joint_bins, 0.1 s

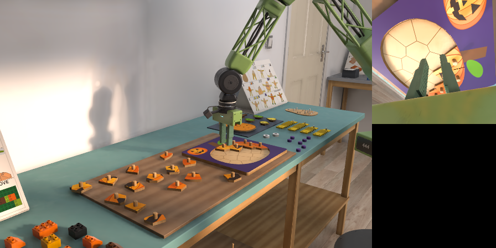R joints 11 38 113 0 29 -31, 768 -142 52, 0 0 -100, 34 -94 0, 25. Torso joints 557. Base. Camera 1290 1028 497, -29 -92 -28, -95 30 0

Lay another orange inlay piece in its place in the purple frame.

124 131 118 129 134 128 62 128 128 128 128
